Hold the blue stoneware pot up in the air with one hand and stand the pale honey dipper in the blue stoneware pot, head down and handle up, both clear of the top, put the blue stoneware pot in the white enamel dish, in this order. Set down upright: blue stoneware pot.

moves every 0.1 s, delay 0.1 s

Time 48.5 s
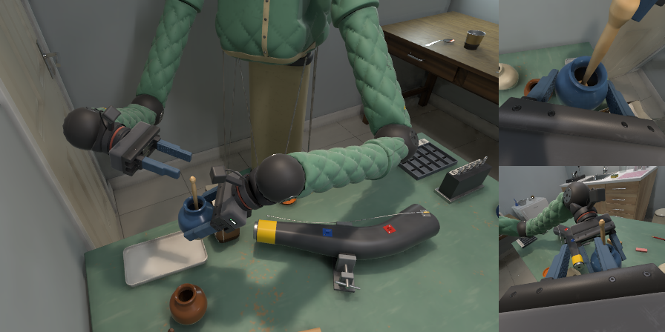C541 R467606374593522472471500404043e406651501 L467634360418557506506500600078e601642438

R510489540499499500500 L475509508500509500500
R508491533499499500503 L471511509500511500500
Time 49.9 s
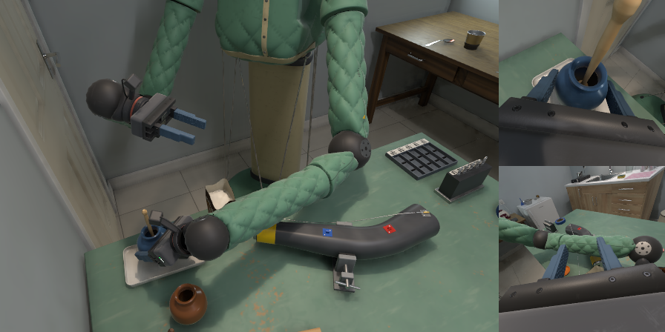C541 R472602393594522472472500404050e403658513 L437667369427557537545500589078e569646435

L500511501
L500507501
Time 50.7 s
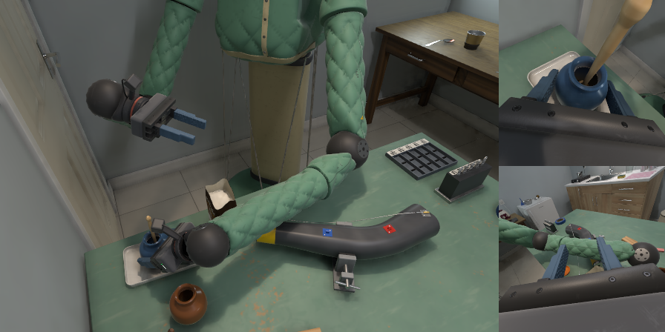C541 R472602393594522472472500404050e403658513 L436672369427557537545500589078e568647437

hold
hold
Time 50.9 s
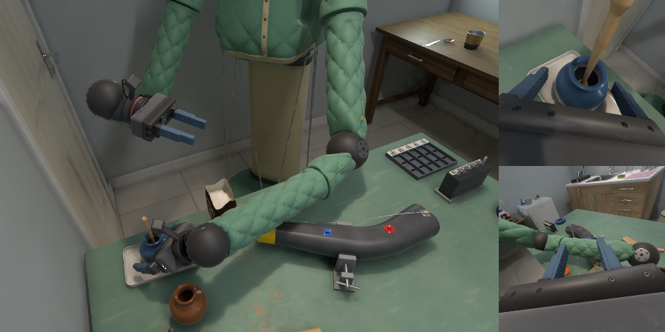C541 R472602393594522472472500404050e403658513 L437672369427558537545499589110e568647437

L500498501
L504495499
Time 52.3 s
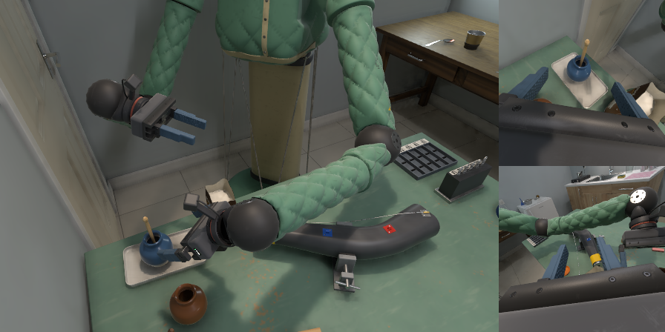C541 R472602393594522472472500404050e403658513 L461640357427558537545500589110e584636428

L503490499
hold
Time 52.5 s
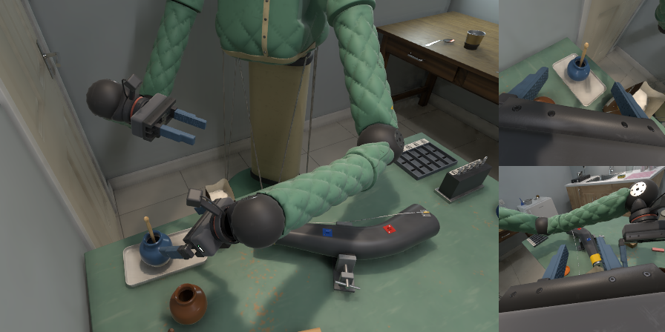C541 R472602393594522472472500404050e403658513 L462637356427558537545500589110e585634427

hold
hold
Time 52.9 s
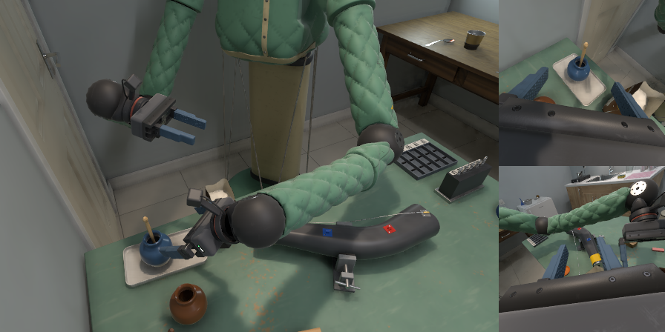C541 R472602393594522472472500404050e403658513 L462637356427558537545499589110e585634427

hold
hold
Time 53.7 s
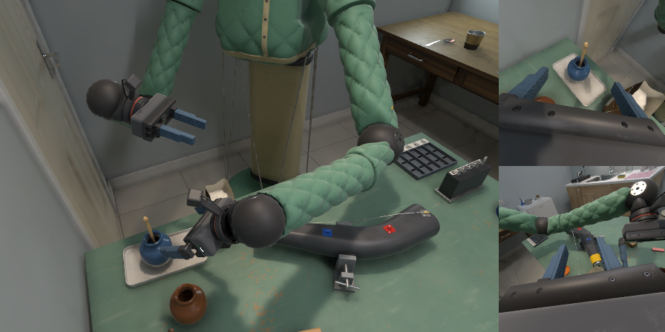C541 R472602393594522472472500404050e403658513 L462637356427558537545499589110e585634427

hold
hold
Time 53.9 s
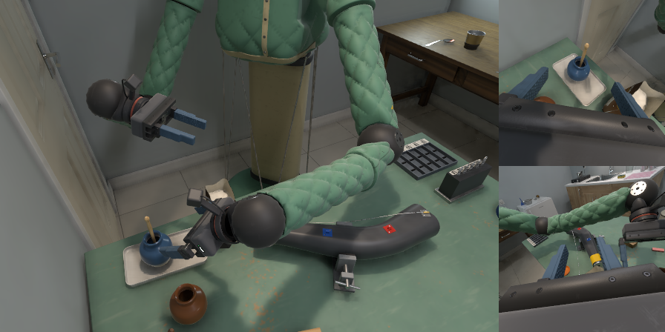C541 R472602393594522472472500404050e403658513 L462637356427558537545499589110e585634427

hold
hold
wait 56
done
